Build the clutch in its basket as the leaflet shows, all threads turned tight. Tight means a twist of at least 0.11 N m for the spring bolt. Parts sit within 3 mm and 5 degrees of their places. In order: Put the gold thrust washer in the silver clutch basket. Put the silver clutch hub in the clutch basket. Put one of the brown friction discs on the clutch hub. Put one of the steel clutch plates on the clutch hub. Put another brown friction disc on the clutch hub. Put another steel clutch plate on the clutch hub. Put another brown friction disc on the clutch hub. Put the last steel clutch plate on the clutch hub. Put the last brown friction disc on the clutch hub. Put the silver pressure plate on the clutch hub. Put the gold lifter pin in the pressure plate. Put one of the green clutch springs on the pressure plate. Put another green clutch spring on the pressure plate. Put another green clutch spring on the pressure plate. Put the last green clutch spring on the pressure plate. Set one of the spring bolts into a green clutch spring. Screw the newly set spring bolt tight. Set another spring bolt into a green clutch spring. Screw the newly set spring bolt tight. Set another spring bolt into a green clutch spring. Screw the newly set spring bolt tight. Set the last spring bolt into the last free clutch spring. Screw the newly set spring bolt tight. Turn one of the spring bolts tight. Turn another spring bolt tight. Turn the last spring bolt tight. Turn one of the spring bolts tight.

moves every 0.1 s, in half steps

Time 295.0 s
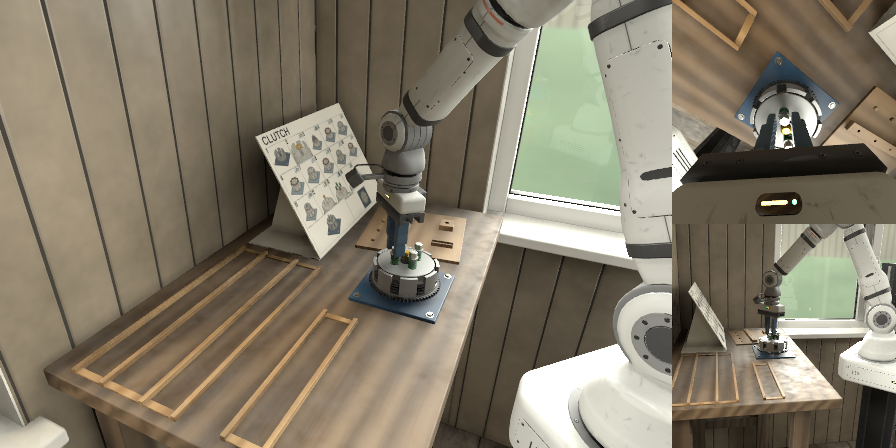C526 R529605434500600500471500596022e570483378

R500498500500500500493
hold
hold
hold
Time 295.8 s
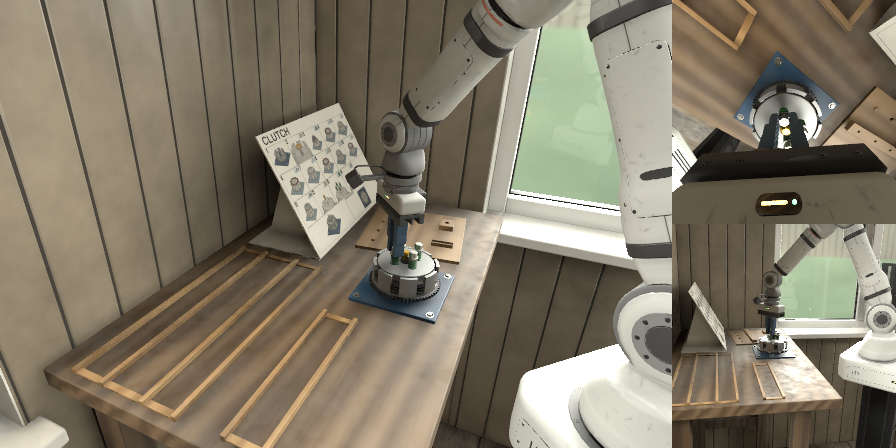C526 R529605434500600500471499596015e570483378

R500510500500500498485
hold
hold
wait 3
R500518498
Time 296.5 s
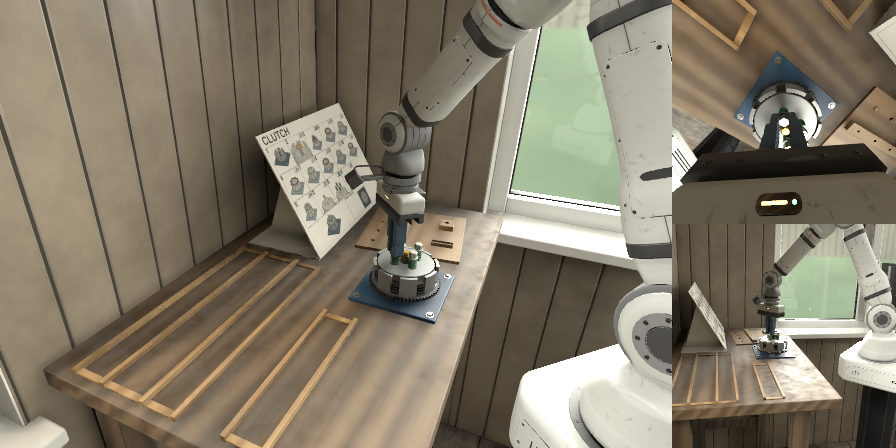C526 R529605434500600501471499596013e569483378

R500526498498508500500
R500528500498546500500
R500528500498590500500
R500528498500614500500
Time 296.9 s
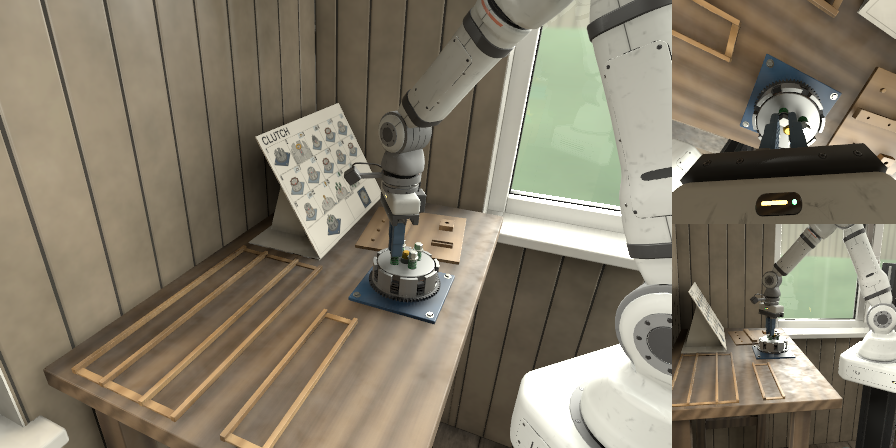C526 R528605434500600500500500600013e569483378

R500528498500620500500
R500528498498620500500
R500528498498620502500
R500528498498620502500
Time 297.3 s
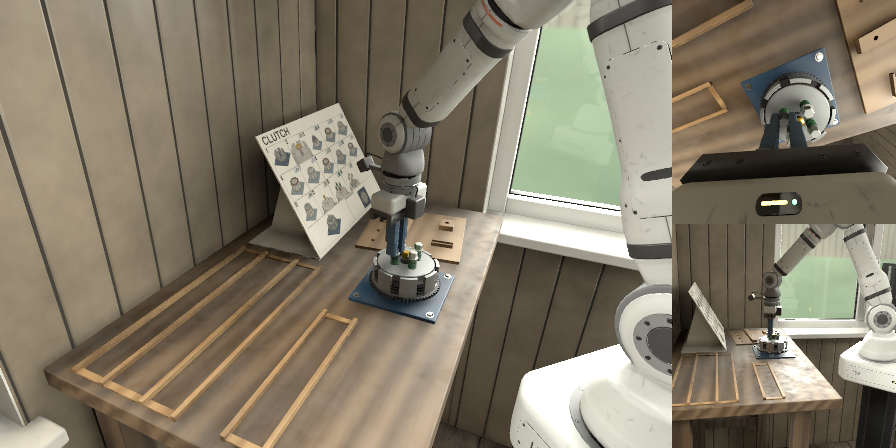C526 R528606434500600501574500567013e569483378

R500528498498620500500
R500528498498620500500
R500528498498620502500
R500528498498620502500
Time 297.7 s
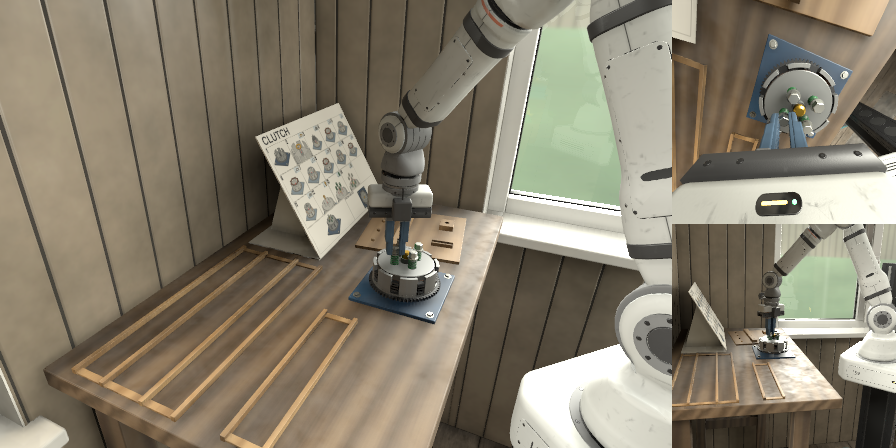C526 R529606434500600501600500490013e569483378

R500528498498622502500
R500528498498622500500
R500528498498620502500
R500528498498620502500
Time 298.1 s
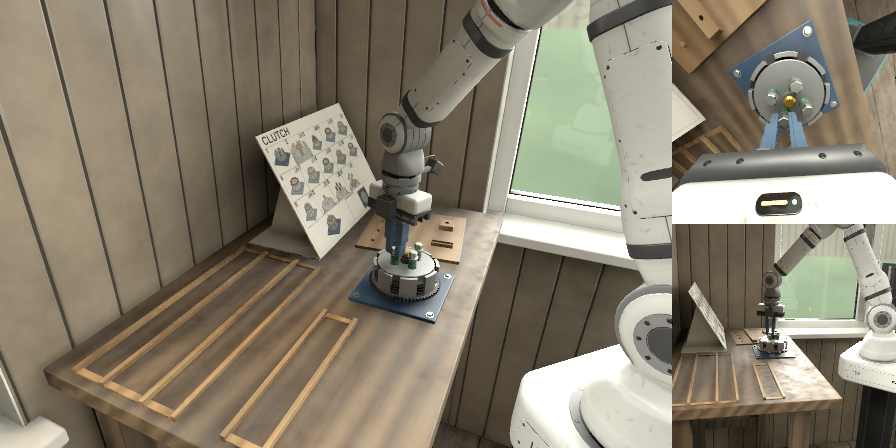C526 R529606434500600501567500426013e569483378

R500528498498620502500
R500528498500620500500
R500528498500616500500
R500528498498596500500
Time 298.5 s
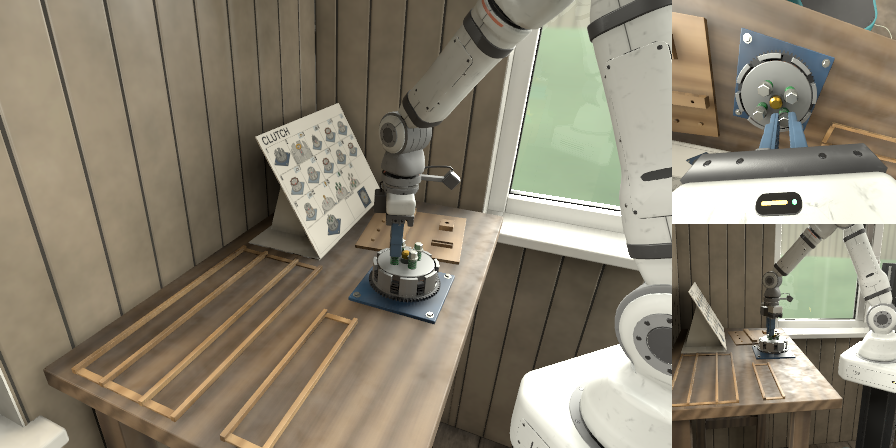C526 R529606434500600501482501402013e569483378

R500528498498570500500
R500528498498540500500
hold
hold
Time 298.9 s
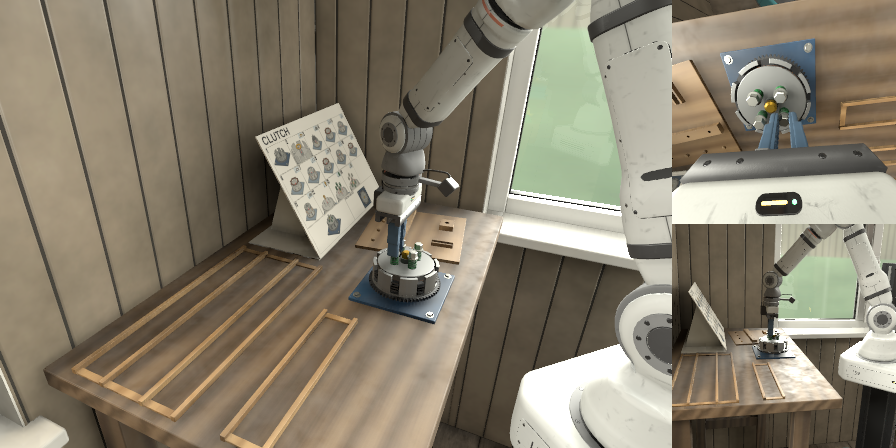C526 R529606434499600501453500412014e569483378

R500514498
R500500498498504498510
R500498498498502498503
R500496498500502500500
